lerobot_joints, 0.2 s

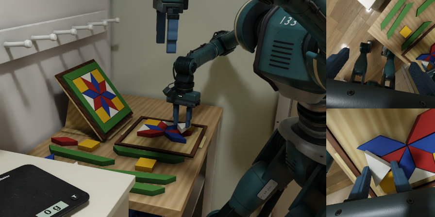R joints -7 70 -21 134 57 -84 0, 267 -307 64, 0 1 -100, 75 -67 -1, 37. L joints 121 20 -93 91 119 -97 72, 415 38 415, 0 0 -100, 0 -100 0, 110. Torso joints 389. Base. Camera 597 877 567, -20 -92 -35, -98 20 4
{"right_j1.pos": -6.8, "right_j2.pos": 70.4, "right_j3.pos": -21.2, "right_j4.pos": 133.8, "right_j5.pos": 56.7, "right_j6.pos": -84.1, "right_j7.pos": -0.3, "right_grip.pos": 33, "left_j1.pos": 120.8, "left_j2.pos": 19.7, "left_j3.pos": -92.9, "left_j4.pos": 90.7, "left_j5.pos": 119.1, "left_j6.pos": -97.1, "left_j7.pos": 72.1, "left_grip.pos": 100, "t1.pos": 388.8, "forward.pos": 0.0, "left.pos": 0.0, "turn_left.pos": 0.0}

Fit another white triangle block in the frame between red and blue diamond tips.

{"right_j1.pos": -4.2, "right_j2.pos": 68.3, "right_j3.pos": -25.6, "right_j4.pos": 135.2, "right_j5.pos": 54.0, "right_j6.pos": -85.8, "right_j7.pos": -8.2, "right_grip.pos": 30, "left_j1.pos": 120.8, "left_j2.pos": 19.7, "left_j3.pos": -92.9, "left_j4.pos": 90.7, "left_j5.pos": 119.1, "left_j6.pos": -97.1, "left_j7.pos": 72.1, "left_grip.pos": 100, "t1.pos": 388.8, "forward.pos": -0.1, "left.pos": -0.2, "turn_left.pos": 0.0}
